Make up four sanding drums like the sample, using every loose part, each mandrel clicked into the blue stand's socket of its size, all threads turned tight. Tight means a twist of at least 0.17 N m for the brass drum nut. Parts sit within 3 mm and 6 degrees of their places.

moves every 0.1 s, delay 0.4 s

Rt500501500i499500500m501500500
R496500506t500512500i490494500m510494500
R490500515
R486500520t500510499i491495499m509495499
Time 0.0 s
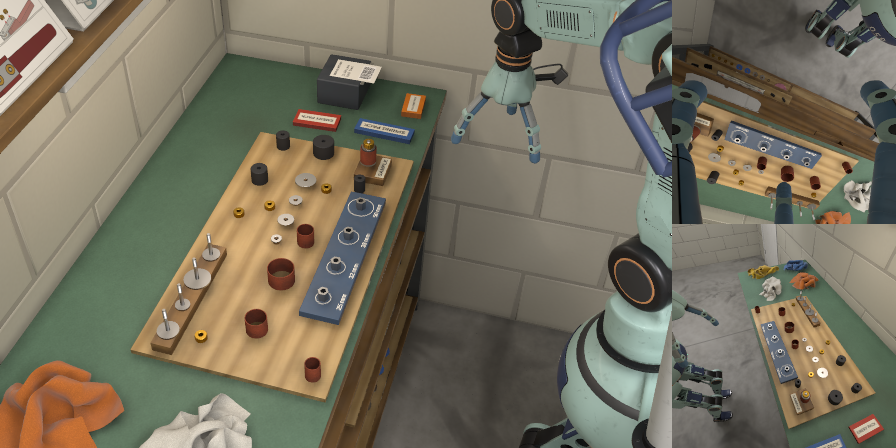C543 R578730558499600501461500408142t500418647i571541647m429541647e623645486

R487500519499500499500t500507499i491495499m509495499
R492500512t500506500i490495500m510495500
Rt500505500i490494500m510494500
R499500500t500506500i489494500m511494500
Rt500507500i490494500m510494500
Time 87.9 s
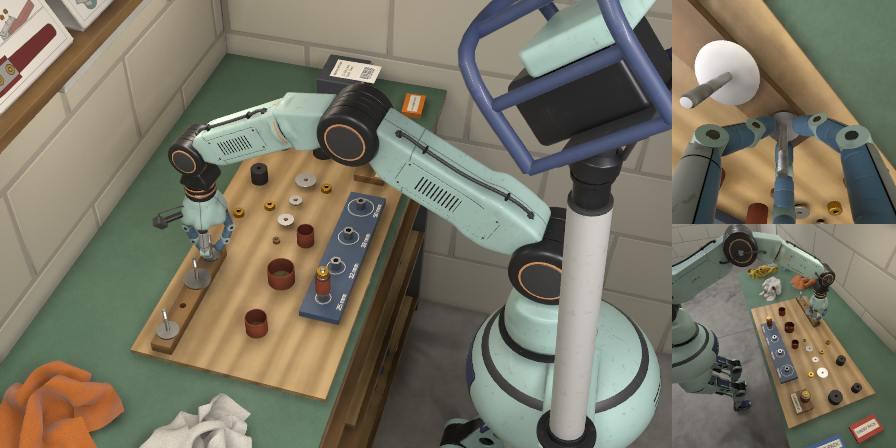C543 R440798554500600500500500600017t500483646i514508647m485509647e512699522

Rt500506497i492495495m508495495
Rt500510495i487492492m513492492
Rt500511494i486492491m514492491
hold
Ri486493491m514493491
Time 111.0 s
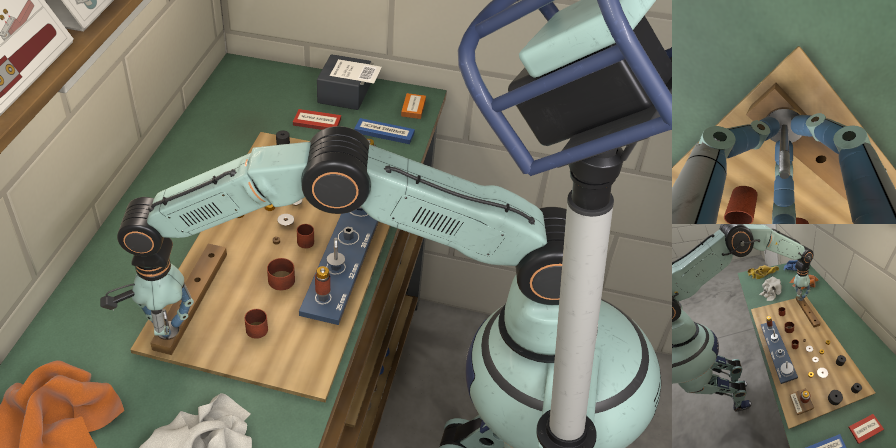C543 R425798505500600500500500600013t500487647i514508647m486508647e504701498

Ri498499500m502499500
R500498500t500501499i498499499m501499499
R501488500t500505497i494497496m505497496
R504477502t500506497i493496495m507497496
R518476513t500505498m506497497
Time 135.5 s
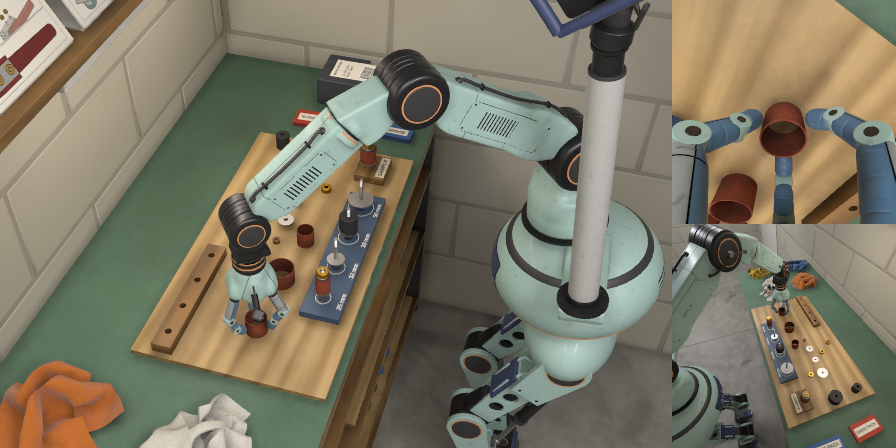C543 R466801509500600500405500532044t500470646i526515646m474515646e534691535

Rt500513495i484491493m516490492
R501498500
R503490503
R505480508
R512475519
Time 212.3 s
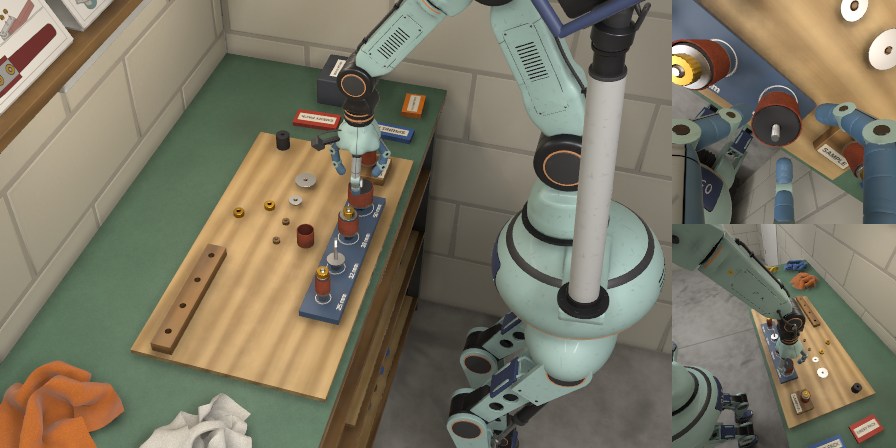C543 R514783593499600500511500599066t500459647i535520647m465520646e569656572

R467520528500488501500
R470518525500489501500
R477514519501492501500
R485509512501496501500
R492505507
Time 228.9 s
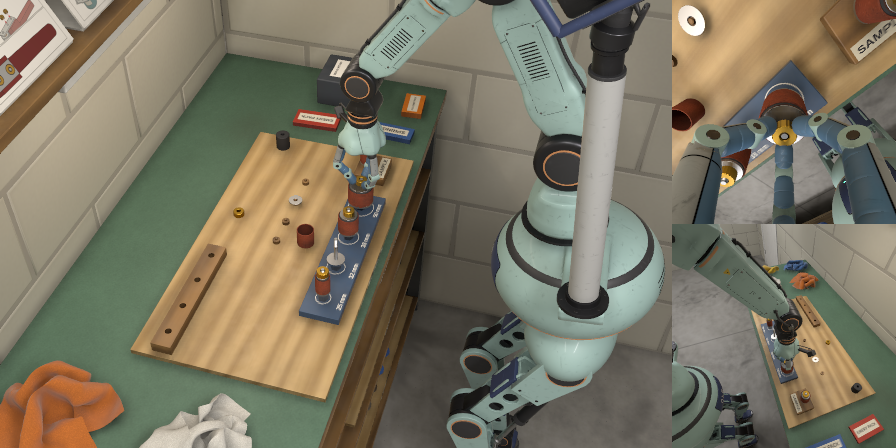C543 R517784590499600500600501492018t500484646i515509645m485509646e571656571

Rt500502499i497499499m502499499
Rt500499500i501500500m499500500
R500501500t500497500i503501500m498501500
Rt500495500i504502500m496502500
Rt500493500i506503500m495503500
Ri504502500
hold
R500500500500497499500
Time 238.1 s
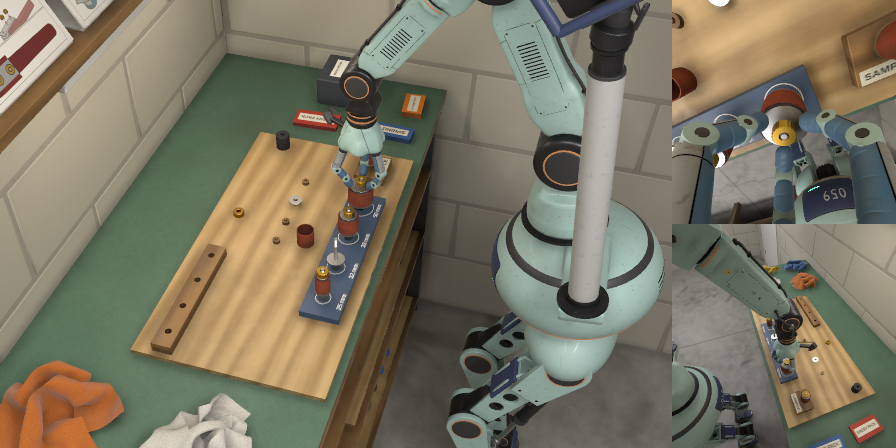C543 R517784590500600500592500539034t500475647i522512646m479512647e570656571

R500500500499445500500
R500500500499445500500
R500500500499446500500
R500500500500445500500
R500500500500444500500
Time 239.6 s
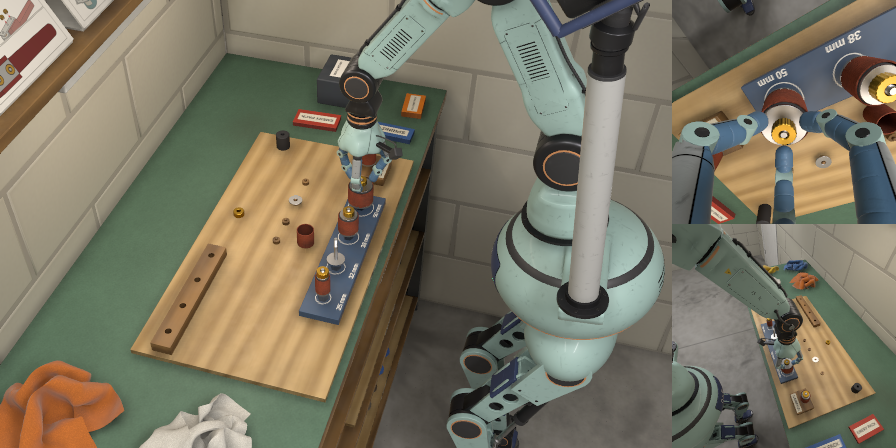C543 R517784590500600500407500463034t500475647i522512646m479512647e570656571

R500500500499445500500
R500500500499445500500
R500500500500449500500
R500500500500467500500
hold
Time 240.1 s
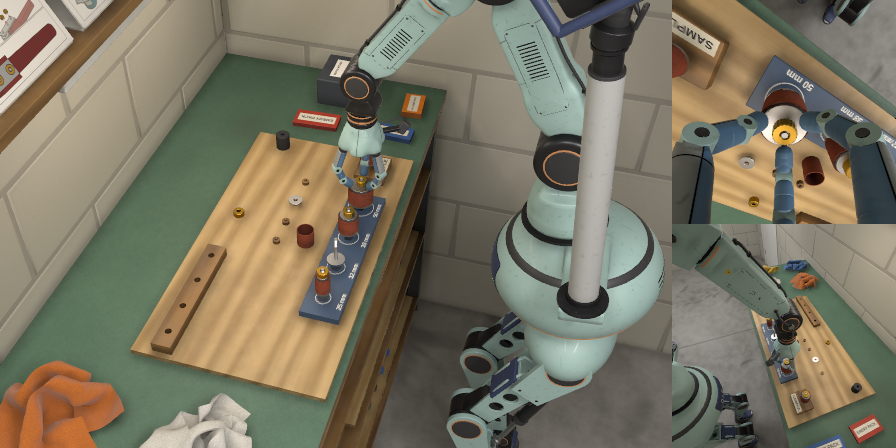C543 R517784590500600500485500401034t500475647i522512646m479512647e570656571

hold
hold
Rt500505500i496498500m504497500
hold
Rt500505500i496498500m505497500
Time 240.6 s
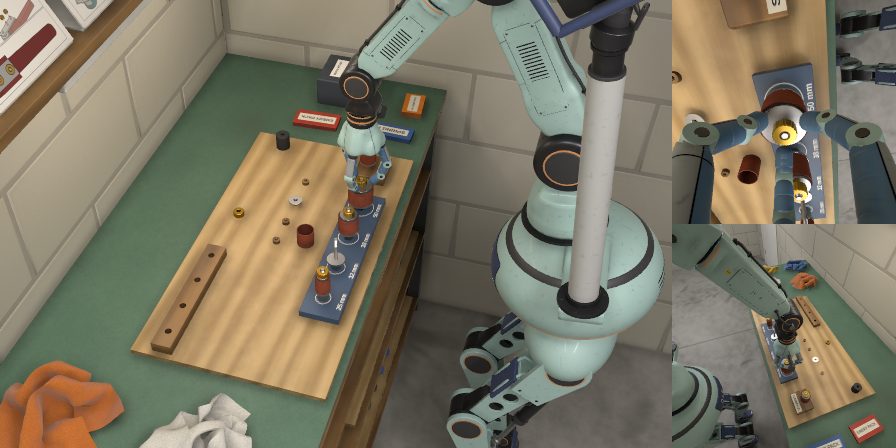C543 R517784590500600500553500415034t500475647i522512646m479512647e570656571

Rt500504500i496498500m504498500
Rt500503499i497498499m503498499
Rt500507497i492495496m509495495
R500500500500512500500t500508496i489494495m511494494
R500500500500534500500i490494495
R500499500501549500500t500508496i488494494m512493494
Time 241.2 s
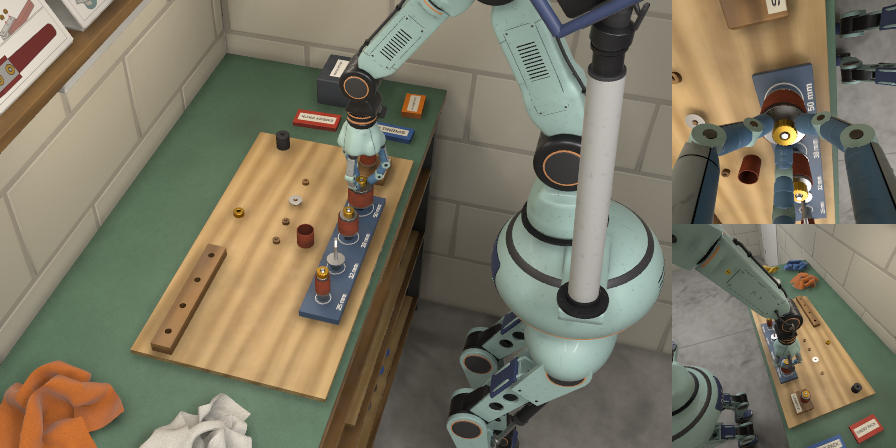C543 R517784590500600500552500415022t500481647i517510646m483509647e570656571

R500499500501554500500t500510496i486494493m513492493
R500499500501555500500t500511495i484493492m515491492
R500499500500555500500t500513494i482492490m516490491
R500499500500556500500t500512494
R500499500501555500500i483493491m515491491
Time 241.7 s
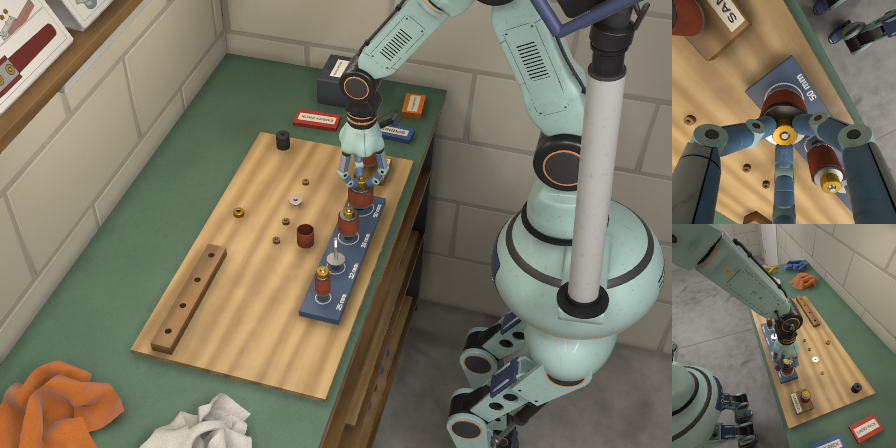C543 R517784590500600500501500400019t500483646i516508646m485509646e570656571

R500499500501555500500t500511494i484493491
R500499500500555500500
R499499500500555500500t500511495i484493492m514491492
R499499500501555500500
R499499500501554500500t500513494i483493491m516491491
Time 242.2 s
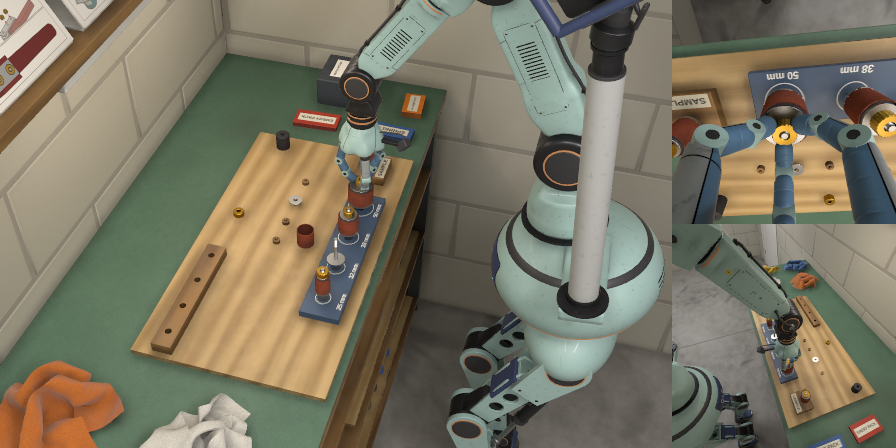C543 R517784590500600500414500448018t500483646i516508646m485508646e570656571

R500499500500555500500
R500499500500556500500
R499499500501556500500t500512494i484494492m515492492
R499499500501554500500
R499499500501555500500i485494493
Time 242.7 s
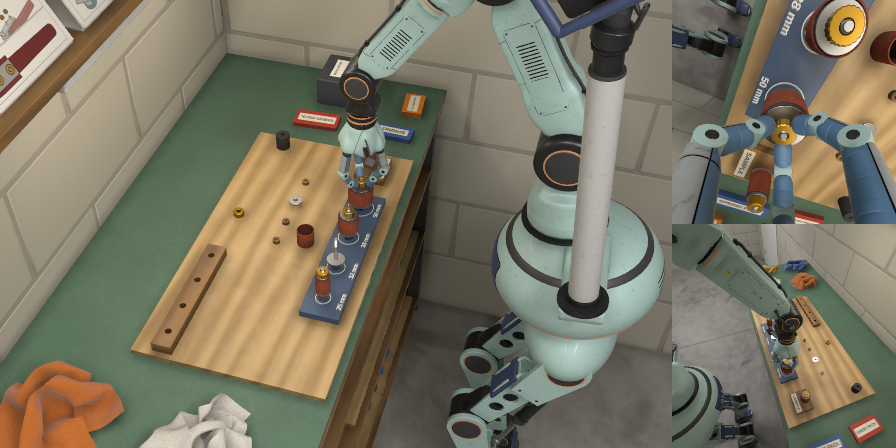C543 R517784590500600500412500547018t500483646i515508645m485508646e570656571

R500499501501554500500
R500499501501556500500
R499499500500555501500t500511495i486494493m514493492
R499499500500555501500t500510495i487494493
R500499501501556500500
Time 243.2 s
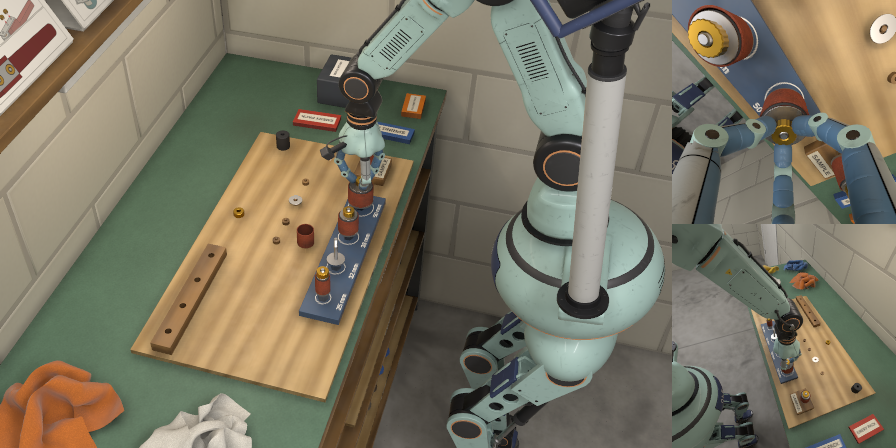C543 R517784590501600500496500600018t500483646i515508646m485508646e570656571

R500500501501554499500
R500500500501555500500
R500499501501555500500
R500499501500543500500
R500499500500521500500
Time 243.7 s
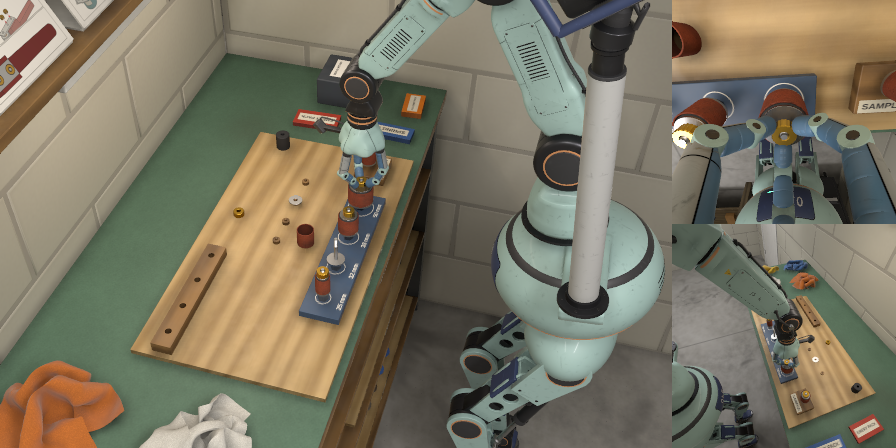C543 R517784590500600500584500554018t500483646i515509646m484508646e570656571

Rt500510495i486493492m515491491
hold
hold
Rt500505497i492497496m508496496
Rt500501500i500500501m500500501
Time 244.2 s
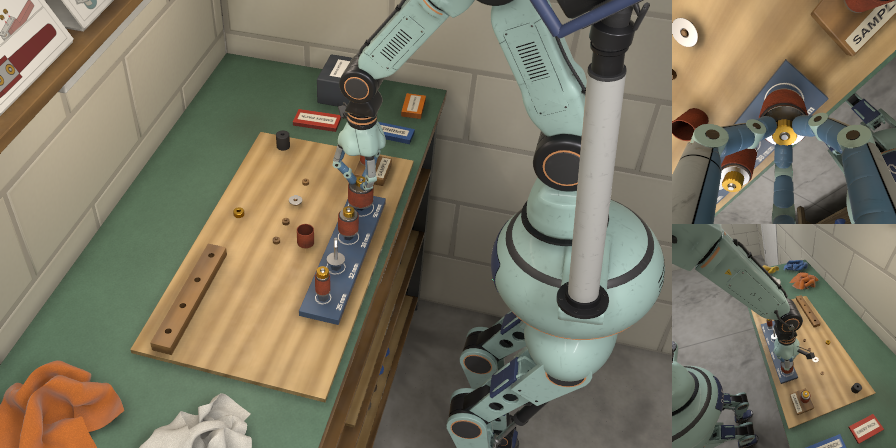C543 R517785590500600500599500487018t500483645i515509646m485508646e570656571

Rt500498500i502501500m498501500
Rt500496500i503502500m497502500
Rt500494500i505503499m495503499
Rt500494501i504503500
Rm497502500
Ri502501501
R500500500500488500500
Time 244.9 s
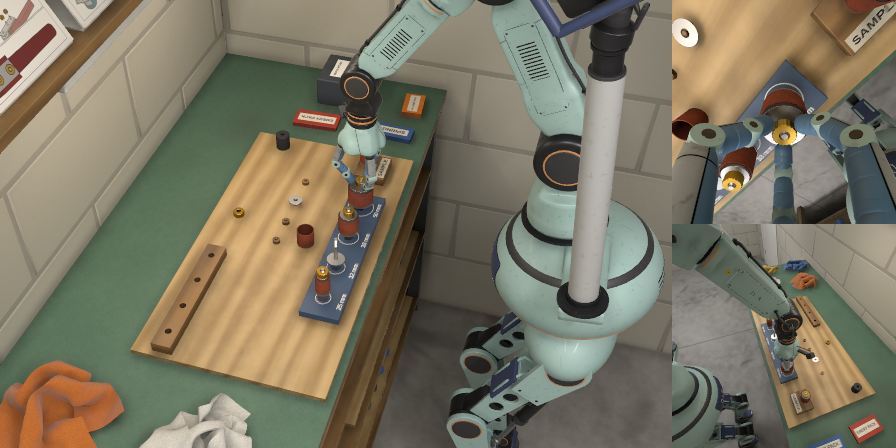C543 R517784590500600500599500487025t500480646i518510646m482510646e570656571

R500500500500466500500
R500500500499450500500
R500500500499446500500
R500500500499446500500
R500500500500445500500
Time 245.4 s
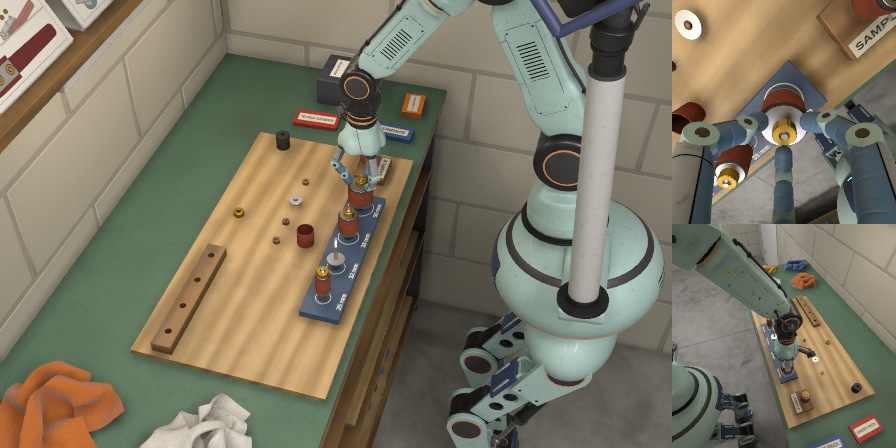C543 R517784590500600500600500502034t500475647i522513647m478512646e570656571

R500500500500445500500
R500500500499445500500
R500500500499446500500
R500500500499446500500
R500500500499446500500
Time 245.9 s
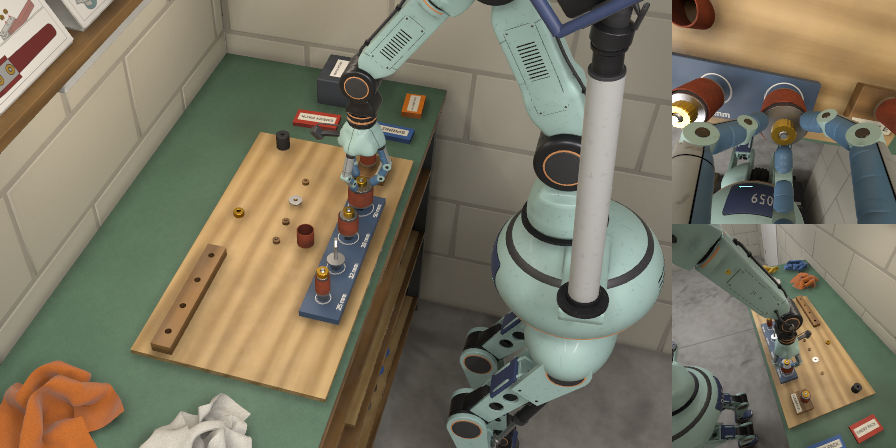C543 R517784590500600500550500586034t500475647i522513647m478512646e570656571

R500500500499445500500
R500500501500445500500
R500500501500445500500
R500500500499445500500
R500500499499445500500
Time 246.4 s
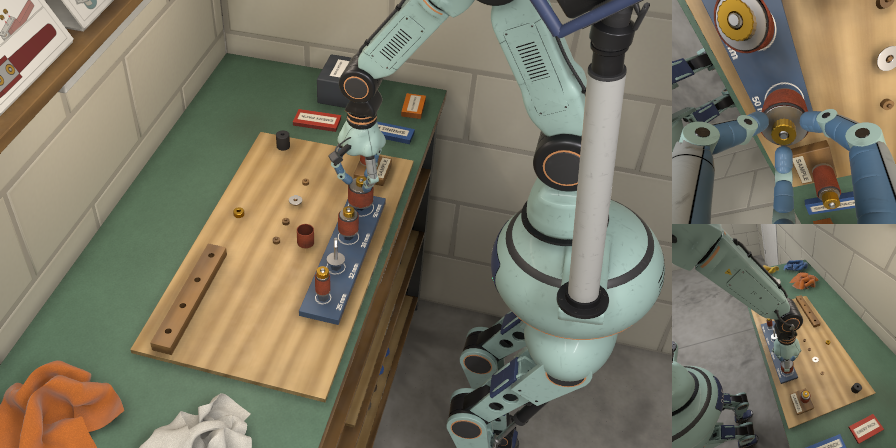C543 R517784590500600500452500588034t500475647i522513647m478512646e570656571

R499500500499446500500
R500500500500445500500
R500500500500445500500
R500500500499445500500
R500500500499446500500
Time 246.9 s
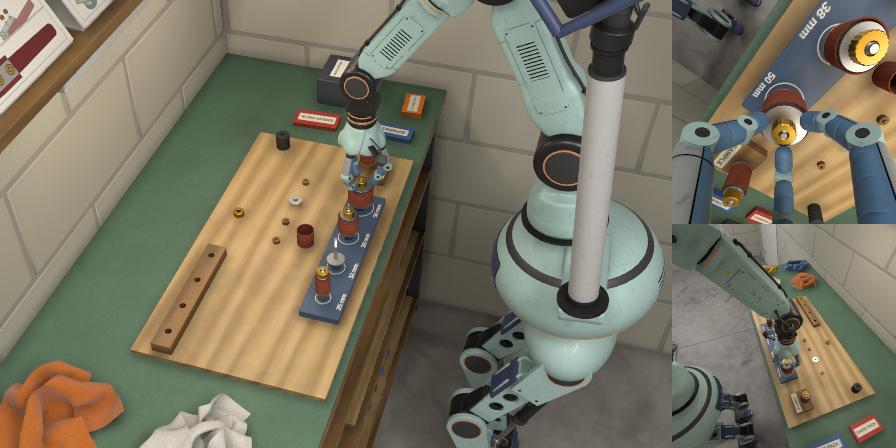C543 R517784590500600500400500502034t500475647i522513647m478512646e570656571

R500500500500445500500
R500500500500445500500
R500500500499445500500
R500500500499445500500
R500500500500446500500
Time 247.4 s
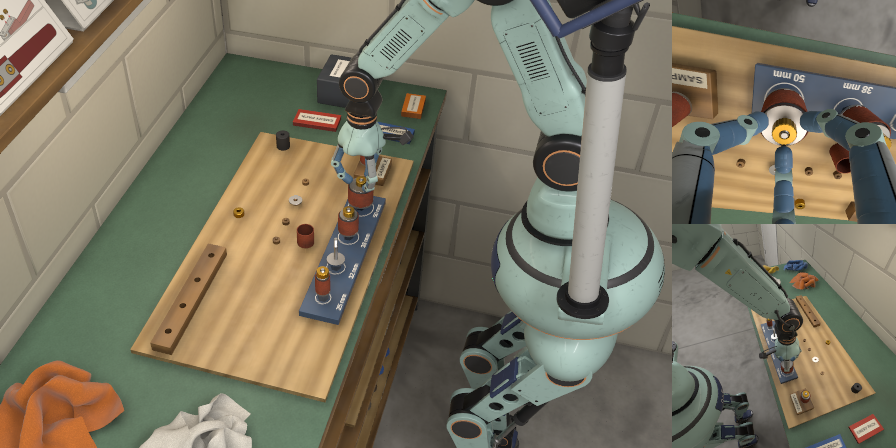C543 R517784590500600500447500415034t500475647i522513647m478512646e570656571

R500500500500458500500
R500500500500480500500
hold
hold
Rt500505500i496497500m504498500
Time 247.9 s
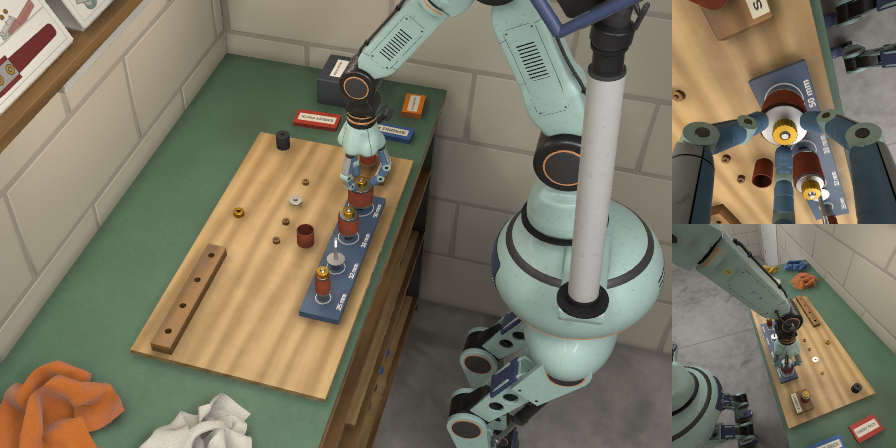C543 R517784590500600500544500410034t500475647i522513647m478512646e570656571

hold
Rt500505500i495497500
Rt500504500i496498500m504498500
Rt500502499i497499499m502499499
Rt500506497i492495496m508496497
Rt500509496i488493494m511494495
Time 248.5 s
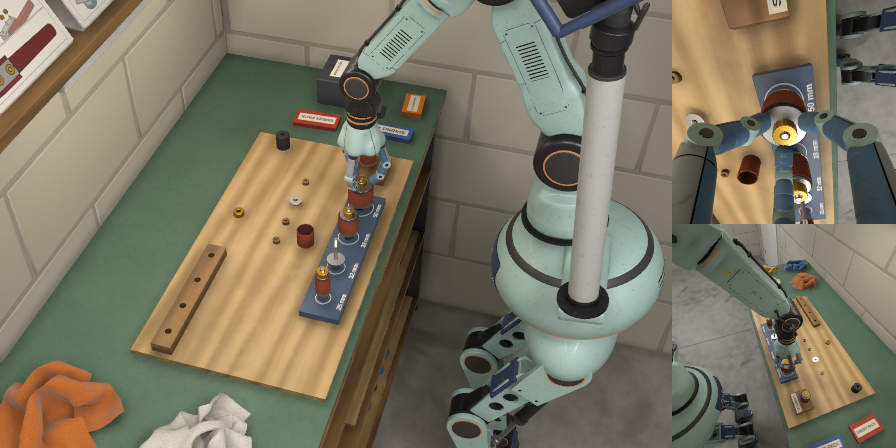C543 R517784590500600500553500415028t500479647i519511647m481511646e570656571

Rt500509496i488493493m511494494
R500500500500503500500i488493493m511494494
R500500500500523500500
R500499500500544500500i488494494
R500500500500553500500t500509496i486494493m511493494
R500500500501554500500t500511495i484493492m513492493
R500499500501555500500t500512495i483492491m515491492
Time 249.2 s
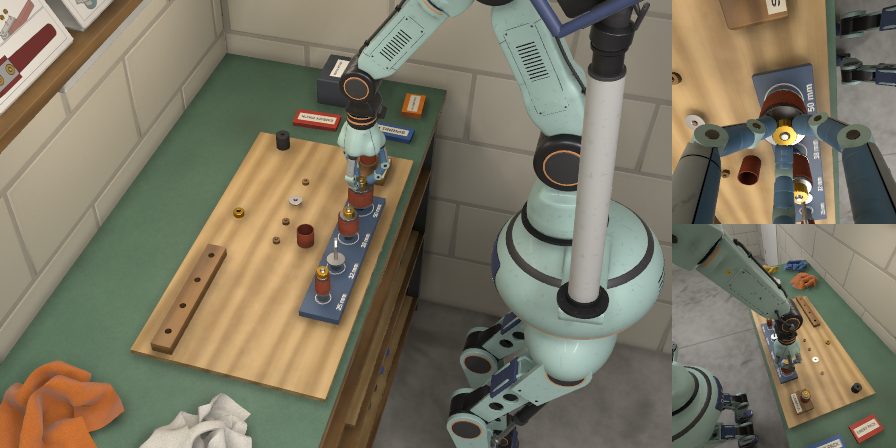C543 R517785590500600500551500414019t500483646i516508646m485509645e570656571

R499499500501555500500t500513494i482491490m516491491
R499500500500556500500
R499500500500554500500t500512494m515491492
R499499500501555500500i483492491m514491492
R499500500501555500500
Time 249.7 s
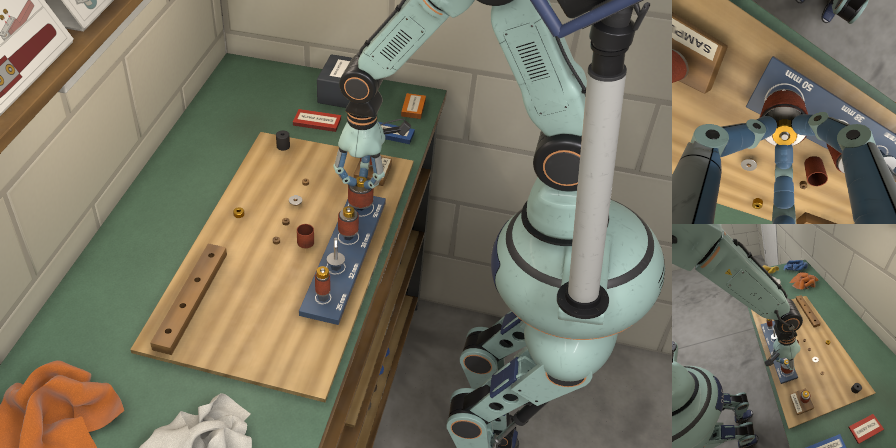C543 R517785590500600500462500408018t500483646i516508646m485509645e570656571

R499500500500555500500
R499499500500554500500
R499500500501555500500i484493492m514493493
R499500500501556500500
R499500500501555500500
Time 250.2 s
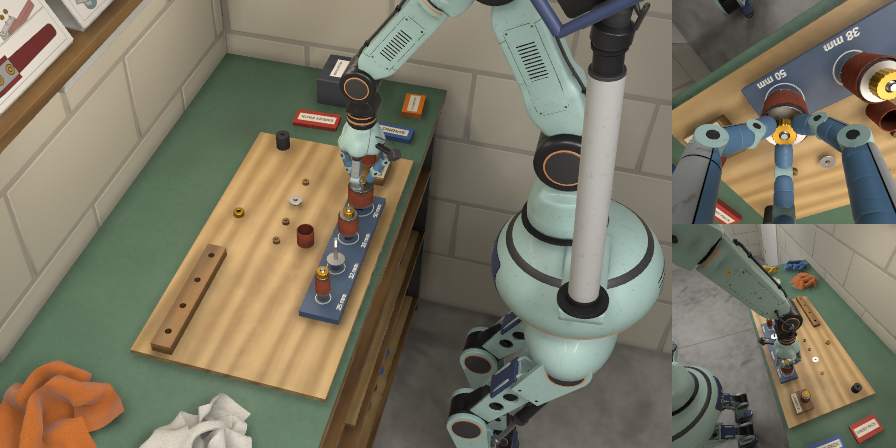C543 R517785590500600500401500488018t500483646i516508646m485508645e570656571

R499500501501555500500
R499500501501555501500t500511494i485494492m514492492
R499500500501555501500t500511495
R500500500500554500500i486494493
R500500501500555500500t500512494i485492492m515492491
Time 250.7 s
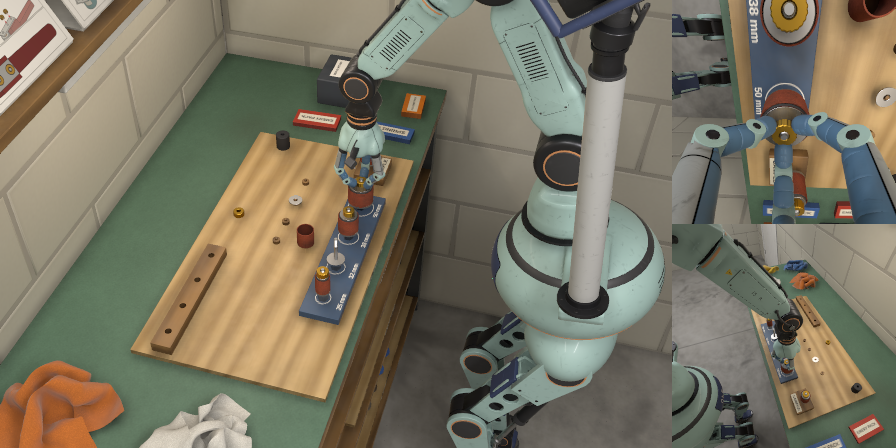C543 R517785590501600500438500578018t500483646i515508646m485508646e570656571

R500500501501555500500
R500499500501555500500
R500500500501556500500
R500500501500555500500i484492491m516492491
R500499500500554500500
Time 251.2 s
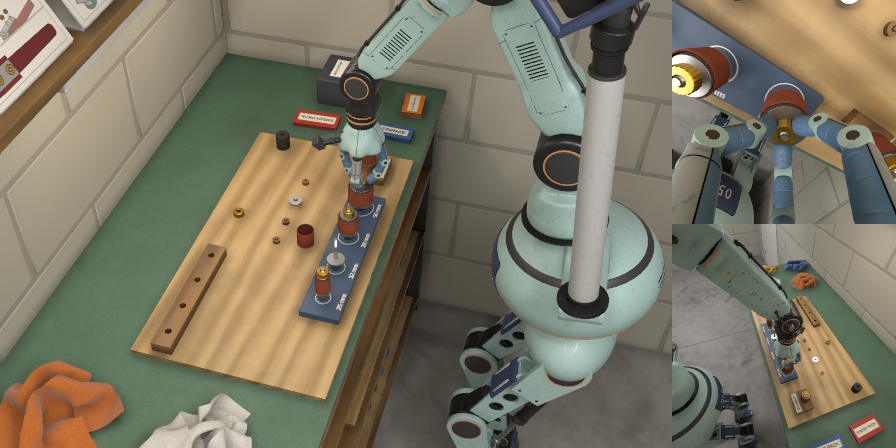C543 R517785590500600500536500593018t500483646i515508646m484508645e570656571

R500500500501550500500t500512494
R500500500501532500500i483492491m516491491
R500499500500512500500
Rt500510496i486493493m514492493
Rt500508496i488495494m511494494
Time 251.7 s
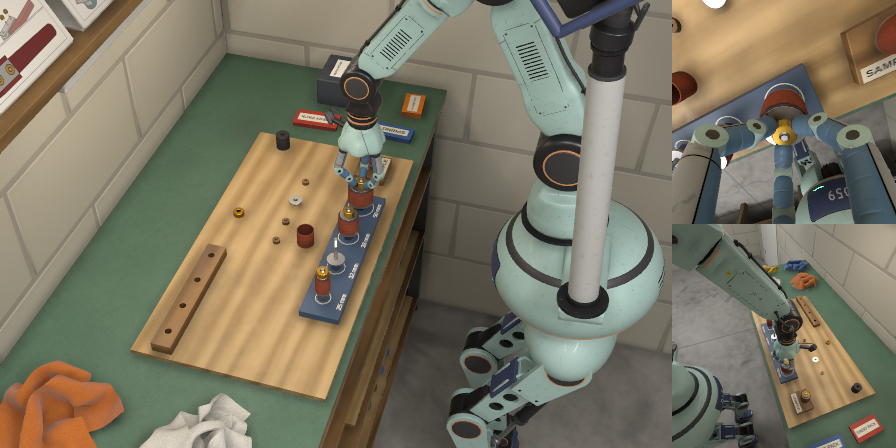C543 R517785590500600500599500516018t500484645i515508646m485508645e570656571

Rt500506498i491496496m508495496
Rt500502499i497499499m503498499
Rt500499500i501500500m499500500
R500500500t500497500i502501500m498501500
Rt500495500i504502500m496502500
Rt500494500i505503500m495503500
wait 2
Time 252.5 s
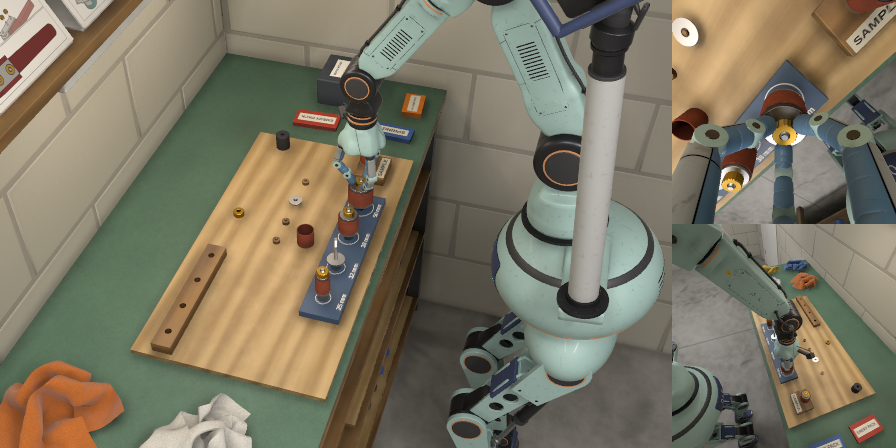C543 R517785590500600500599500488021t500482646i516509646m484509646e570656571

R500500500500496500500t500499500
R500500500500477500500
R500500500500456500500
R500500500499447500500
R500500500499445500500
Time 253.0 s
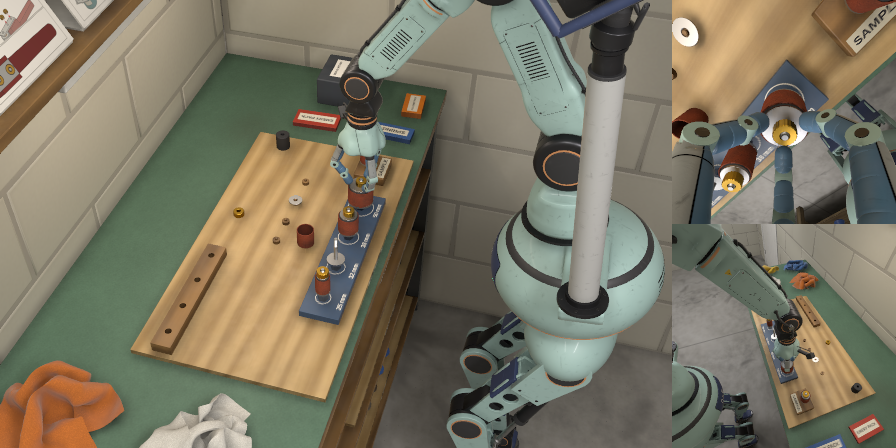C543 R517785590500600500599500488033t500476646i522512646m478512646e570656571

R500500500500444500500
R500500500500445500500
R500500500499445500500
R500500500499446500500
R500500500500445500500
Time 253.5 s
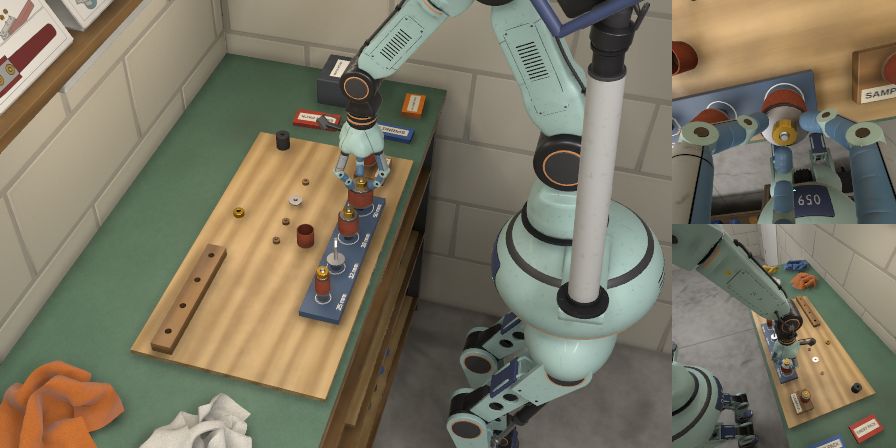C543 R517785590500600500581500559034t500475646i522512646m478512646e570656571

R500500500500444500500
R500500500499445500500
R500500500499445500500
R500500500499444500500
R500500500500445500500
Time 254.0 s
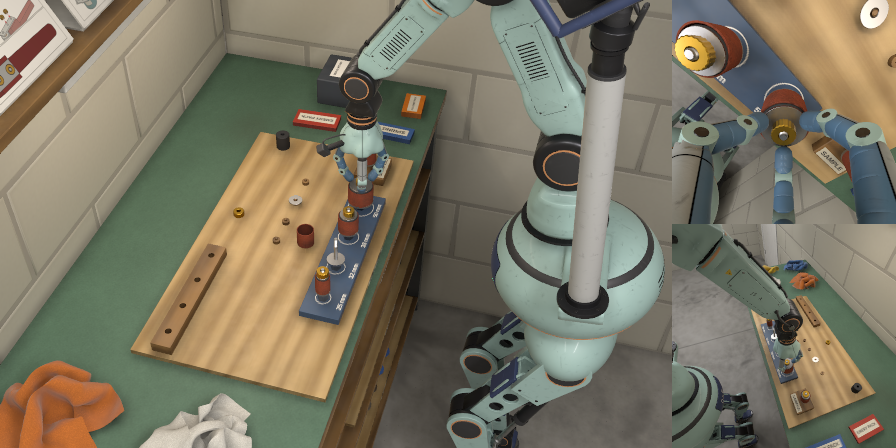C543 R517785590500600500490500599034t500475646i522512646m478512646e570656571

R500500500500445500500
R500500500499446500500
R500500500499445500500
R500500500500445500500
R500500500500444500500
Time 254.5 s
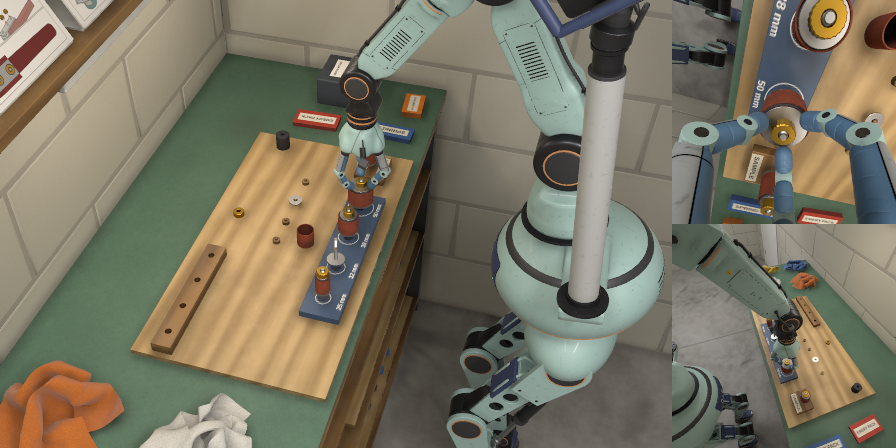C543 R517785590500600500409500541034t500475646i522512646m478512646e570656571

R500500500500446500500
R500500500500445500500
R500500500499446500500
R500500500499444500500
R500500500500445500500
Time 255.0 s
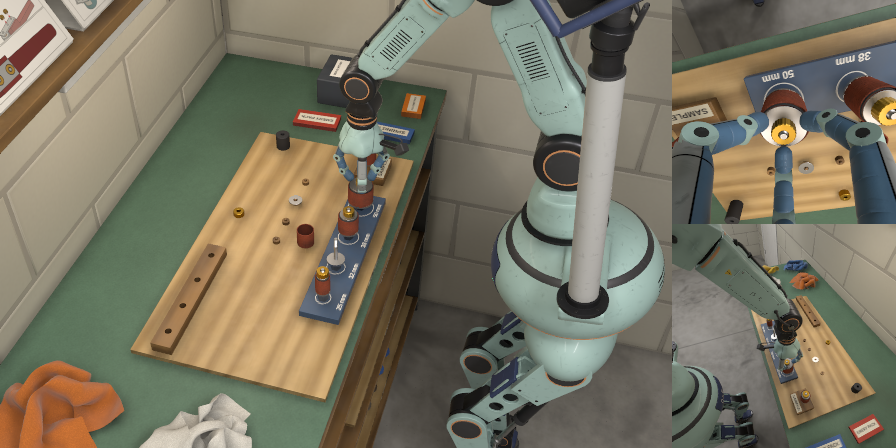C543 R517785590500600500418500442034t500475646i522512646m478512646e570656571

R500500500500445500500
R500499500500445500500
R500500500500445500500
R500500500499449500500
R500500500499467500500
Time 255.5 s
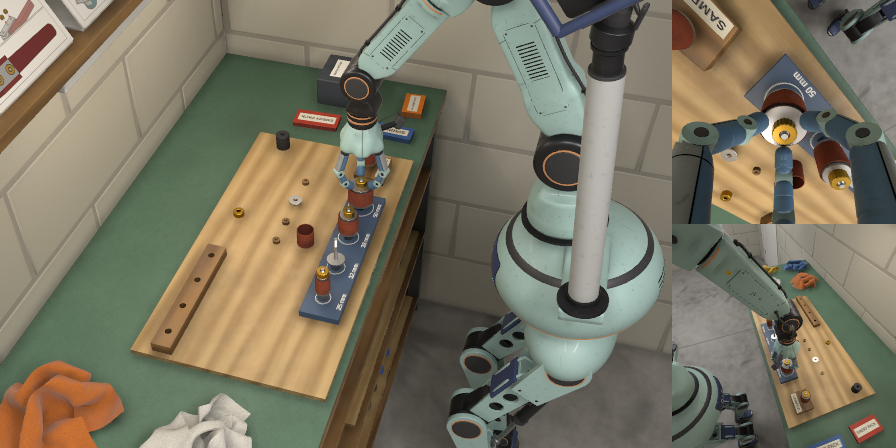C543 R517785590500600500509500400034t500475646i522512646m478512646e570656571

hold
hold
hold
Rt500509500i496498500m508496500
hold
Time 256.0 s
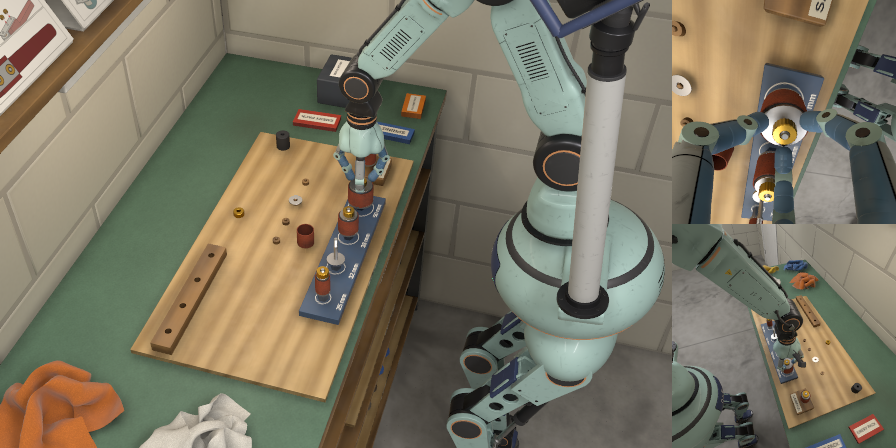C543 R517785590500600500583500445034t500475646i522512646m478512646e570656571

Rt500504500i496498500m504498500
Ri496498500m503498500
Rt500499500i496498500m499500500
Ri498499500m501500500
Rt500507497i491495495m510495495
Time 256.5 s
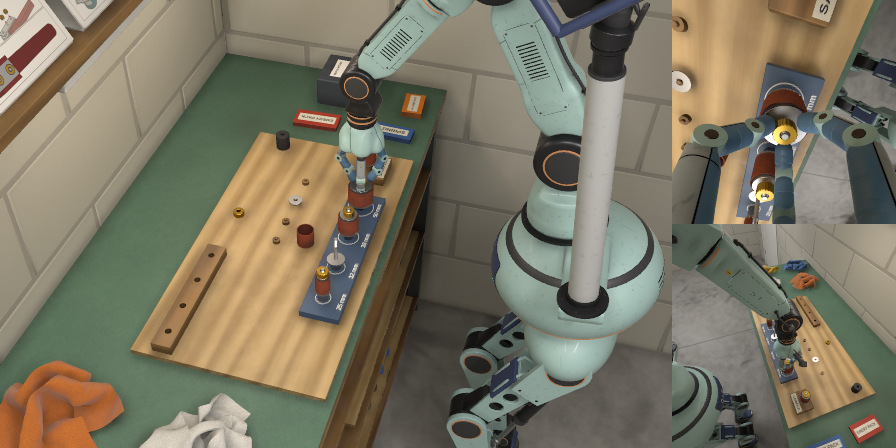C543 R517784590500600500584500446023t500482646i519511647m484509646e570656571

Rt500512495i486492492m515491492
R500500500500511500500t500512495i485492492m515491492
R500500500501531500500t500513494i483490490m517490490
R500500500501545500500t500515492i480489488m519489488
R500500500500550500500t500515492i480489487m520488487
R500499500500551500500t500517491i477487486m522487486
R500499500501552500500t500519489i475486483m524485483
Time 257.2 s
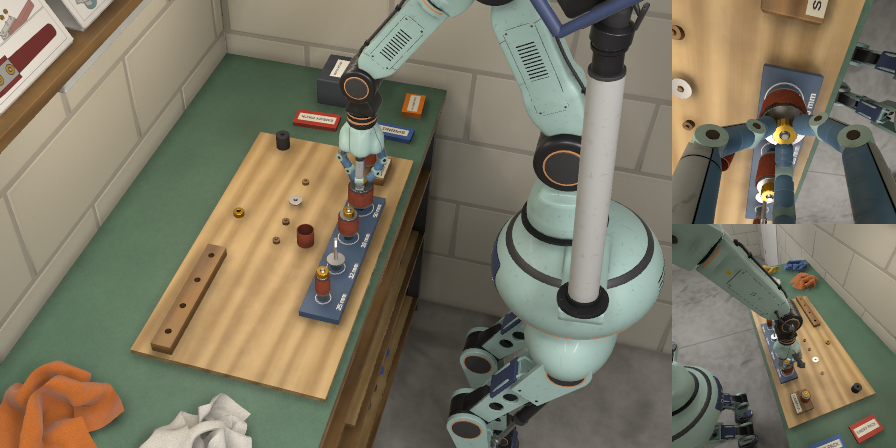C543 R517785590500600500576500435018t500483646i516509646m485509646e570656571

R500499500501551500500t500520489i474485482m525485482
R500499500500550500500i474486482
R500499500500550500500m524485483
R500499500500550500500
R500499499500549500500
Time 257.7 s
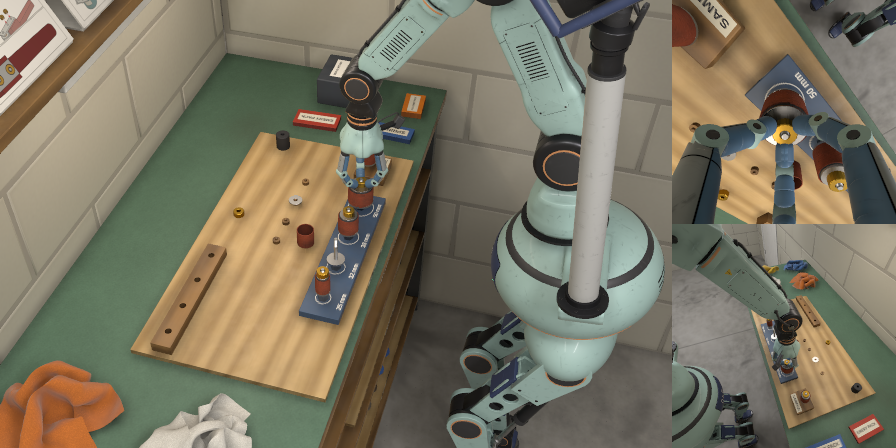C543 R517785590500600501492501400017t500484645i516509646m486508645e570656571

R500499499500550500500
R500499500500550500500
R499499500500551500500
R499499499501551500500
R499499499501551500500
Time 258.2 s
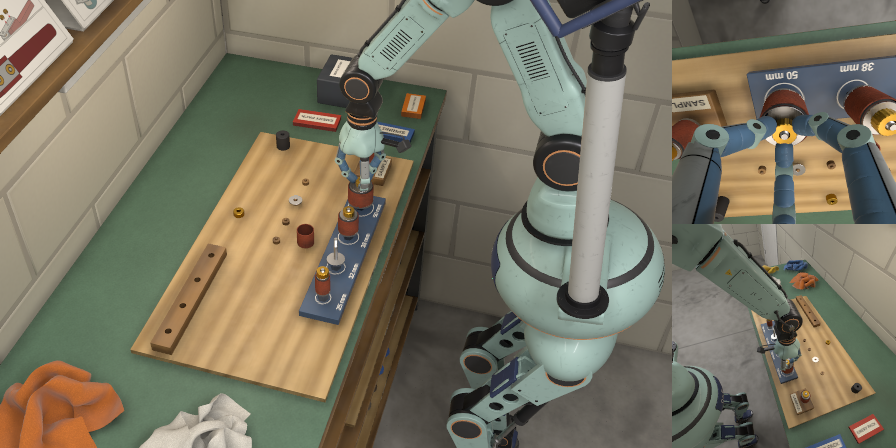C543 R517785590500600500414500448017t500484646i515508645m486508645e570656571

R499499500500551500500
R499499500500550500500
R499499500501550500500
R499499500501550500500
R499499500500550500500
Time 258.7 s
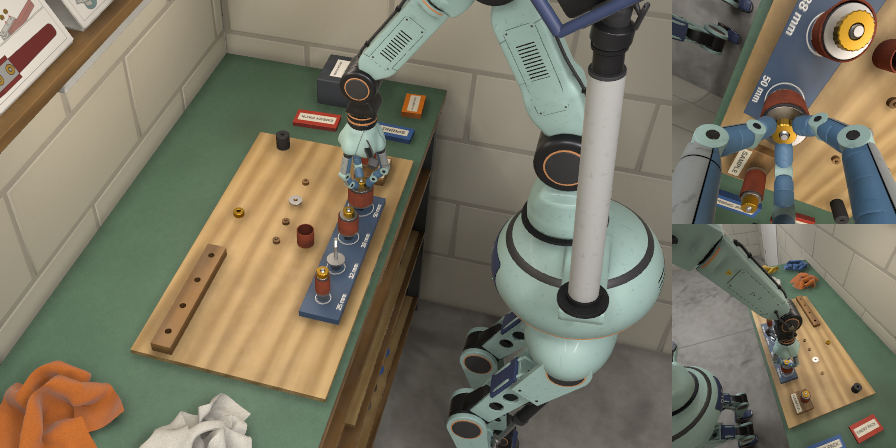C543 R517785590500600500409500540017t500483646i515509645m486508645e570656571

R499499500500551501500
R498499500501539501500
R499499500501519500500t500520488i474489483
R499499500500505500500m522481483
Ri472492484m521480483
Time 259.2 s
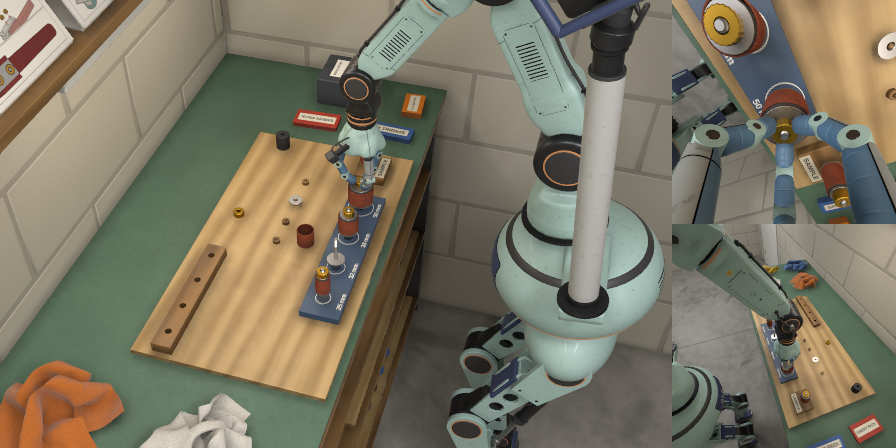C543 R517785590501600499480501598017t500484646i516508645m487509645e570656571

Rt500520489i471492483m521478482
Rt500511495i485495493m512489493
R499499501t500500499i500499500m501500500
Rt500498500i502501500m499501500
Rt500497500i503502500m497502500
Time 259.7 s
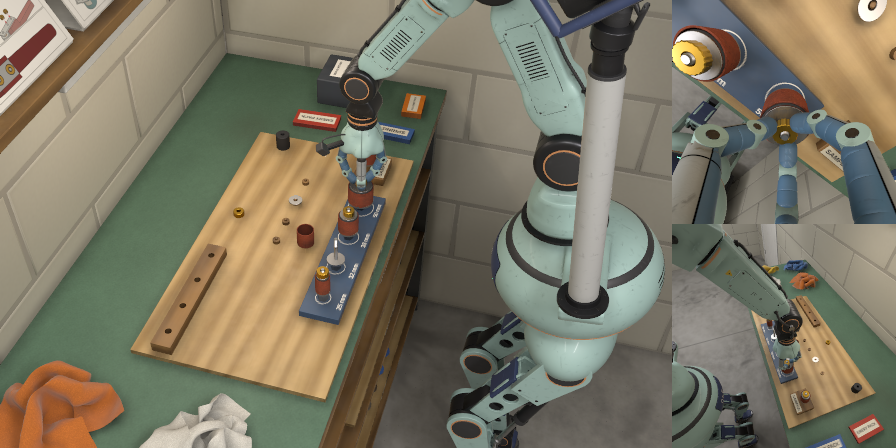C543 R517785590500600500506500600017t500484645i516506645m488512645e570656571

Rt500495500i504504500m494502500
Rt500493501i503505501m492501500
R500500500t500495501m494500501
Ri501503500m497499500
R500500500500488500500i501502500
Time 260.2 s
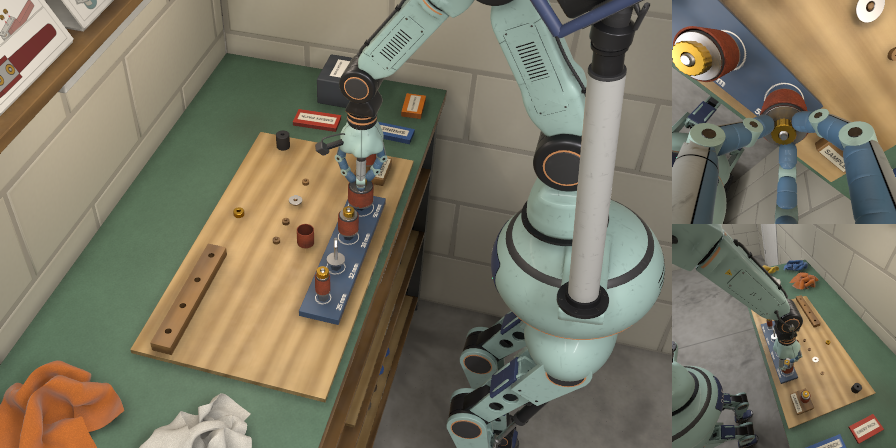C543 R517785590500600500506500600024t500480646i519507646m485513646e570656571

R500500500500467500500
R500499500500464500500
R500499500500481500500
R500500500500495500500
hold
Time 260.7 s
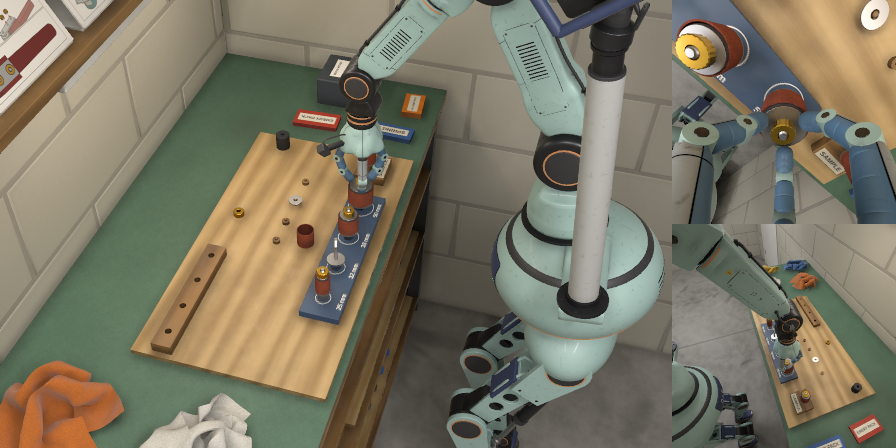C543 R517785590500600500492500600034t500475647i522512646m479513646e570656571

hold
Rt500505500i492496500m508495500
hold
Rt500505500i496498500m504497500
Rt500505500i497498500
Rt500501500i499499500m501499500
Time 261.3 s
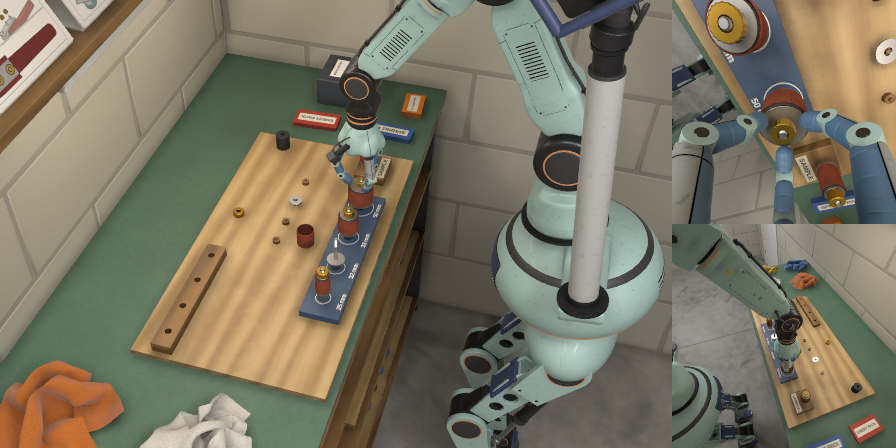C543 R517784590500600500466500594034t500475647i522512646m479513646e570656571

Rt500507497i490494495m511494495
Rt500512493i484491490m518490490
Rt500515492i481489488m520488487
R500499500500512500500t500513493i482490489m519489488
R500499500500533500500t500514493i481489488m520488487
R499499499500536500500t500516492i479489487m521487487
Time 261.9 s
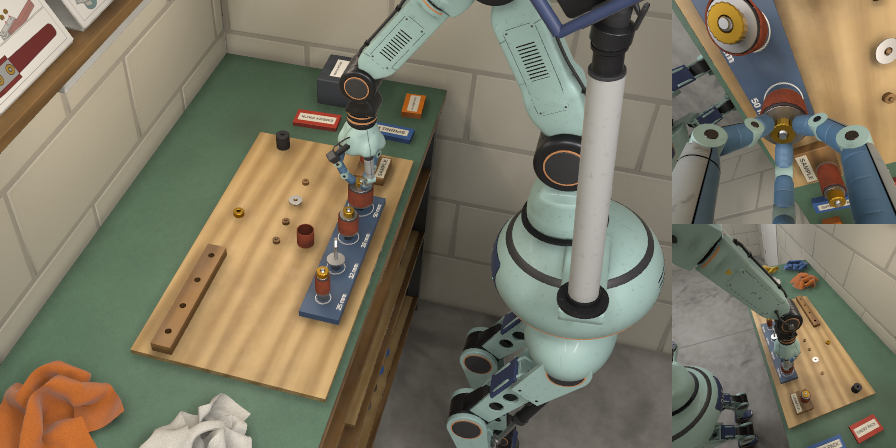C543 R517785590500600500467500594019t500481646i515508646m485509647e570656571

R499499499500520500500i477490486m520485486
Rt500517491i474491485m520481485
Rt500519489i472491482m522478482
Rt500520489i470491481m523477481
R500499500500511500500m522477481
